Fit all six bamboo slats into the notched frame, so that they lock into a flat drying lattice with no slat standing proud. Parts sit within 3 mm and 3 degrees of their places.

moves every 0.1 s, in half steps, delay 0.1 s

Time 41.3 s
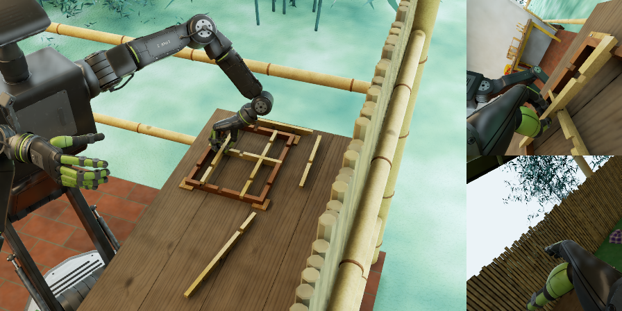C542 R427676456596511525526485405096t515488623i521606624m504606625r487607622l472604602e350737429 L480796592478591464592507461006t515464623i524443625m506443625r490460561l481465560e466699615

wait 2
L496498501
L496502501499502499500
L496506501
L497508500
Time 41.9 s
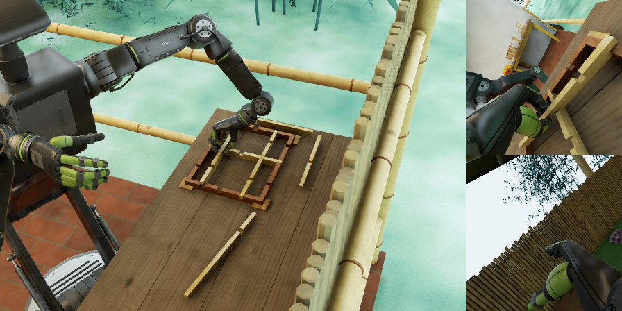C542 R427676456596511525526485405096t515488623i521606624m504606625r487607622l472604602e350737429 L480797592478591464592506461006t515464623i524443625m506443625r490460561l481465560e466699615

L497508500
L497506500
L497504500
L497504500
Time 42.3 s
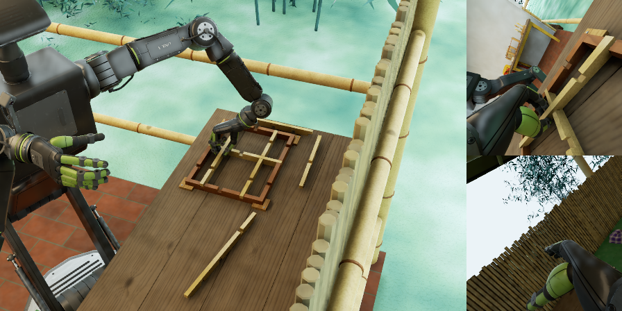C542 R427676456596511525526485405096t515488623i521606624m504606625r487607622l472604602e350737429 L480799592478591464592506461006t515464623i524443625m506443625r490460561l481465560e467700614

L497506500
L497504500
hold
L499500501
